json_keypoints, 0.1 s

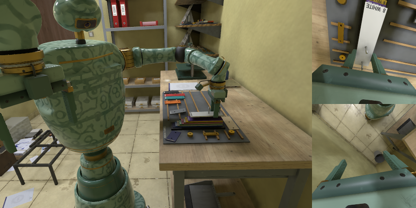R 386 -334 283, 0 0 -100, 0 100 0, 110. L 536 310 82, -1 0 -100, -53 85 1, 44. Base. Camera 753 -461 463, -53 75 -40, 82 56 -5
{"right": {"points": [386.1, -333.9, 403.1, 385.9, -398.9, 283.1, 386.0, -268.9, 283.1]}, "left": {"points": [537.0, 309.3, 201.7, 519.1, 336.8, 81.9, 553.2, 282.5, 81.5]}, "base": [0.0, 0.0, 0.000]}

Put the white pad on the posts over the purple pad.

{"right": {"points": [386.0, -334.0, 403.1, 385.8, -399.1, 283.2, 385.9, -269.1, 283.1]}, "left": {"points": [536.2, 309.6, 188.2, 521.0, 333.2, 68.3, 550.3, 286.6, 68.0]}}
